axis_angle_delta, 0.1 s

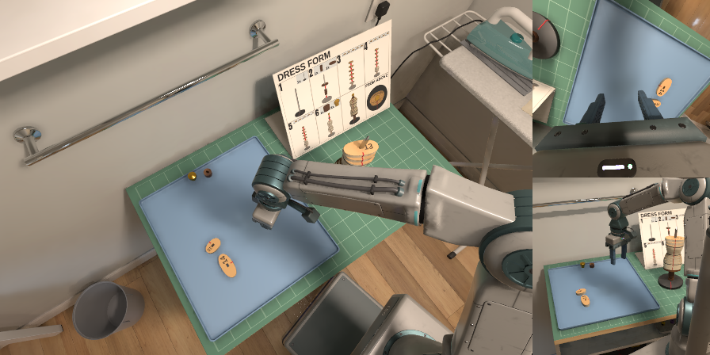R 552 -23 188, 0 1 -100, -28 96 1, 58. Camera 432 135 893, 26 -29 -92, -74 -68 1

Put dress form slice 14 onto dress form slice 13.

position: 0.6 5.2 -3.1; rotation: 0.04 -0.02 -1.00 7.8
